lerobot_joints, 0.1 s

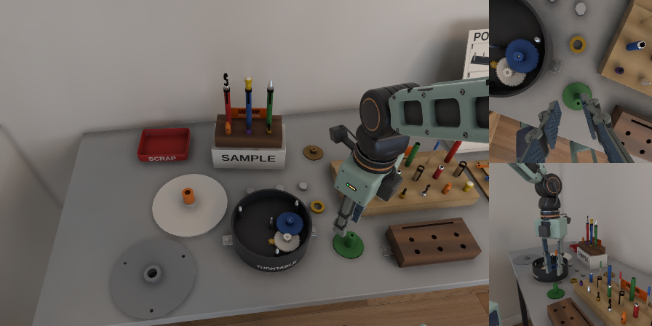R joints -4 -2 -37 132 -1 49 -30, 292 -175 98, 1 0 -100, -5 -100 0, 34. Torso joints 242. Base. Camera 183 225 695, 45 -47 -76, -73 -68 -2
{"j1.pos": -4.0, "j2.pos": -2.2, "j3.pos": -37.4, "j4.pos": 132.1, "j5.pos": -1.4, "j6.pos": 49.1, "j7.pos": -29.7, "grip.pos": 25, "t1.pos": 242.3, "forward.pos": 0.0, "left.pos": 0.0, "turn_left.pos": 0.0}

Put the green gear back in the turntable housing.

{"j1.pos": -2.6, "j2.pos": -0.9, "j3.pos": -39.2, "j4.pos": 134.1, "j5.pos": -0.6, "j6.pos": 46.4, "j7.pos": -36.9, "grip.pos": 25, "t1.pos": 242.3, "forward.pos": 0.0, "left.pos": 0.0, "turn_left.pos": 0.0}
